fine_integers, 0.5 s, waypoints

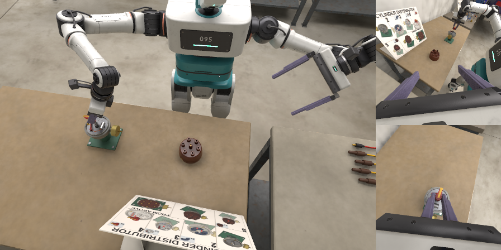R 464 -414 171, 7 -49 -87, -99 -14 0, 21. L 384 284 310, 18 -74 -64, -80 -49 34, 128. Camera 883 10 903, -50 -6 -86, -11 99 0
46436,-41420,17056,20740,-18037,5527,2071,38436,28439,30958,21521,-10022,6917,12800

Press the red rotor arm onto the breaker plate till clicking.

46463,-41262,15600,20716,-18042,5525,20,38445,28442,30955,21527,-10017,6919,12800
